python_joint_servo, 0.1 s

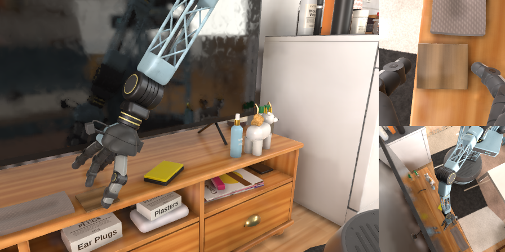R joints 19 86 25 71 21 12 3, 895 58 30, 34 40 -85, 74 -67 -2, 100, tips 0 -63 176, 30 124 157, 0 61 178, -30 125 157. Torso joints 426. Camera 544 638 391, 18 -94 -29, -98 -19 0
arm.servo_j([0.335, 1.493, 0.432, 1.246, 0.359, 0.217, 0.053])
arm.gripper.move(0.100)
arm.move_thumb(0.000, -0.063, 0.176)
arm.move_index(0.030, 0.124, 0.157)
arm.move_middle(0.000, 0.061, 0.178)
arm.move_ring(-0.030, 0.125, 0.157)
torso.move(0.426)

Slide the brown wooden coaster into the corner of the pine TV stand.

arm.servo_j([0.334, 1.502, 0.434, 1.239, 0.358, 0.215, 0.051])
arm.move_thumb(0.000, -0.062, 0.176)
arm.move_middle(0.000, 0.060, 0.178)
